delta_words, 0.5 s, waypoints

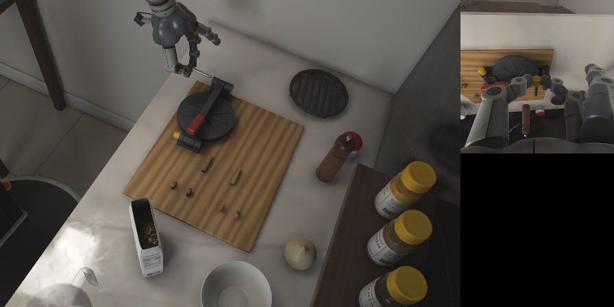R -4 833 776, 35 93 -7, 42 -9 90, 11, tips 0 -19 175, 30 98 175, 0 15 177, -30 101 174. Camera 962, 11 85 52, 99 -12 0

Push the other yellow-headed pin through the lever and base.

R right 2 down 51 away 41 tipnear 1 close 11t500516494i500500500m500476489r500500500
